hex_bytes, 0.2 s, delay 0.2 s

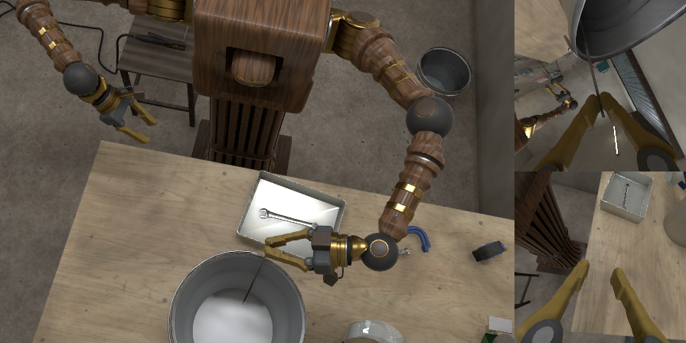R -172 1057 554, 60 79 -14, -23 0 -97, 36. L 121 912 225, -94 32 9, -17 -23 -96, 2. Camera 1253, 9 92 39, 99 -10 0

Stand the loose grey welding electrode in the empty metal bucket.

800800800800800800A2C8217F08057FE7FD811FFC
